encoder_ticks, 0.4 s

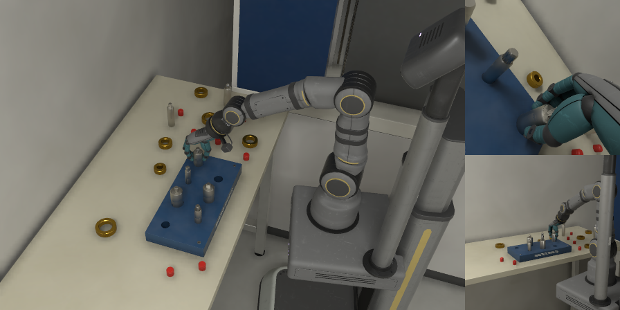R joints 14 -5 3 125 6 22 -13, 460 -63 63, 1 -6 -100, 100 -7 1, 21, tips 11 21 105, 20 54 105, 4 55 106. Torso joints 415. Base. Camera 254 1010 1118, 7 -72 -69, -99 -12 2
2209,1995,2079,3474,2115,2294,1898,21,11,21,105,20,54,105,4,55,106,415,0,0,2048

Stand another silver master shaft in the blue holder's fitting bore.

2211,1966,2079,3441,2108,2356,1907,26,11,18,105,20,57,105,4,57,106,415,0,0,2048
